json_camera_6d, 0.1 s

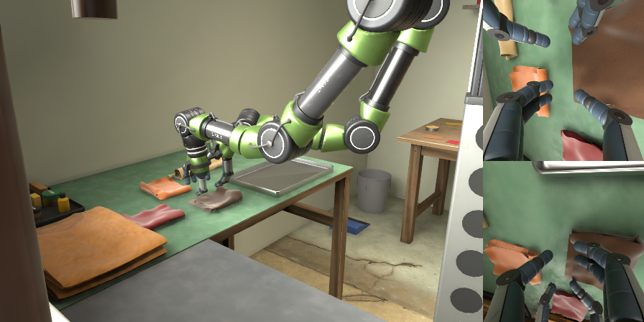R -93 61 1415, -25 92 31, 79 38 -48, 32, tips 0 -25 146, 12 24 147, -12 24 146. L -150 79 1352, -17 64 75, 50 71 -49, 33, tips 0 26 145, 12 -24 146, -12 -24 147. Base. Camera 534, -1 -95 -30
{"right": {"position": [-0.093, 0.061, 1.415], "rotation": [0.559, -0.123, 0.820, 0.790, 0.381, -0.481], "gripper": 0.032, "thumb": [0.000, -0.025, 0.146], "index": [0.012, 0.024, 0.147], "middle": [-0.012, 0.024, 0.146]}, "left": {"position": [-0.150, 0.079, 1.352], "rotation": [0.851, -0.286, 0.440, 0.496, 0.714, -0.495], "gripper": 0.033, "thumb": [0.000, 0.026, 0.145], "index": [0.012, -0.024, 0.146], "middle": [-0.012, -0.024, 0.147]}, "base": [0.000, 0.000, 0.000]}

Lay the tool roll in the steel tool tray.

{"right": {"position": [-0.099, 0.049, 1.420], "rotation": [0.563, -0.126, 0.817, 0.783, 0.396, -0.479], "gripper": 0.032, "thumb": [0.000, -0.025, 0.146], "index": [0.012, 0.024, 0.147], "middle": [-0.012, 0.025, 0.147]}, "left": {"position": [-0.157, 0.067, 1.355], "rotation": [0.852, -0.285, 0.439, 0.492, 0.722, -0.487], "gripper": 0.032, "thumb": [0.000, 0.025, 0.145], "index": [0.012, -0.024, 0.146], "middle": [-0.012, -0.025, 0.147]}, "base": [0.000, 0.000, 0.000]}
